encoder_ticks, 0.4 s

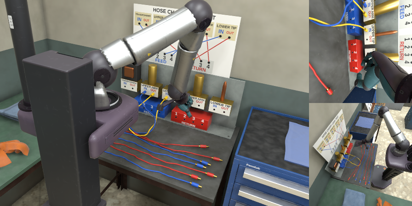R joints 42 65 23 109 -12 -33 -76, 554 -153 146, 33 -48 -82, 80 61 -3, 14, tips 17 26 106, 17 68 108, 7 43 74, -10 40 66, -21 39 60. Torso joints 907. Base. Camera -553 -469 802, 80 36 -47, 44 -90 5
2525,2784,2309,3289,1908,1678,1178,14,17,26,106,17,68,108,7,43,74,-10,40,66,-21,39,60,907,0,0,2048

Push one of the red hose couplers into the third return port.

2649,2881,2302,3190,1897,1694,1249,15,17,26,106,17,68,107,7,43,74,-10,40,66,-21,39,60,907,0,0,2048
